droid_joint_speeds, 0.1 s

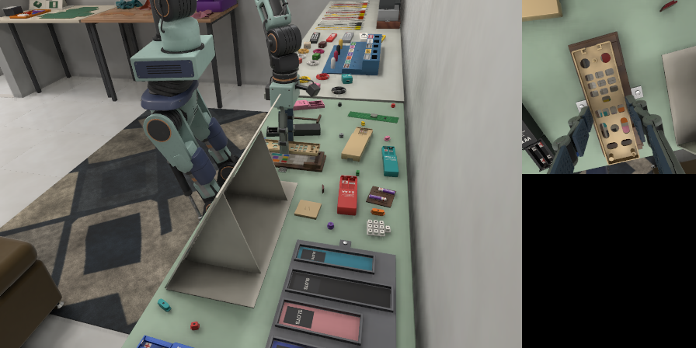R joints 33 46 -11 102 15 34 -44, 401 -334 66, 0 0 -100, -17 -99 0, 53. Torso joints 417. Base. Camera 462 -1264 588, -13 82 -56, 99 11 -6

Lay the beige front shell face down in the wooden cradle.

[0.04, 0.04, 0.02, 0.01, 0.01, -0.05, -0.03, 0.66, 0.000, 0.000, 0.000, 0.00]
